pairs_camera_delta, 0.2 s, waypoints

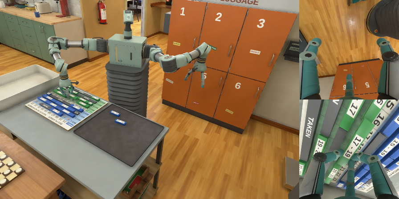R -648 -37 1490, -5 82 57, -52 46 -72, 16, tips 0 -24 147, 6 10 142, -6 10 142. L 351 -140 1390, -6 82 56, -98 -16 14, 142, tips 0 82 147, 71 -41 147, -71 -41 147. Base. Camera 904, 6 -82 -56

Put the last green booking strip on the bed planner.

R: position x=+0 y=+6 z=+4 rotation rx=+0.3 ry=+0.6 rz=-0.9 grip=-15 thumb thumb_x=+0 thumb_y=+24 thumb_z=-11 index index_x=-12 index_y=-14 index_z=-10 middle middle_x=+12 middle_y=-14 middle_z=-10 | L: position x=+0 y=+0 z=+0 rotation rx=+0.0 ry=+0.0 rz=+0.1 | base forward=+0 left=+0 turn_left=+0.0
